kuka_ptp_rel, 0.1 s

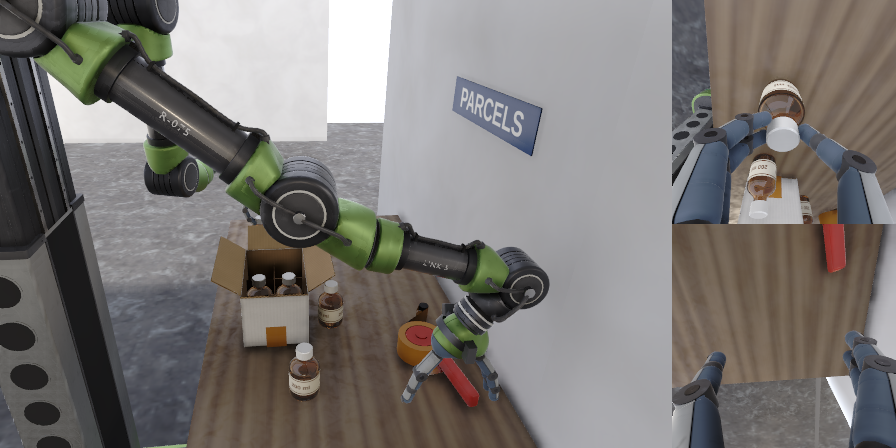R joints 5 45 31 -4 -116 -5, 622 -275 162, 0 0 -100, 100 0 0, 126, tips 0 -75 146, 12 74 147, -12 74 147. L joints 73 0 89 44 -78 115, 285 559 110, 9 -16 -98, 98 16 7, 28, tips 0 23 146, 12 -22 147, -12 -23 147. Torso joints 785. Base. Camera 342 -813 744, 13 89 -43, 99 -13 3

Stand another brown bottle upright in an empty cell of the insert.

L: GRIP(13.3)
L: SET_middle({middle_x 0.0, middle_y 3.0, middle_z -0.8})
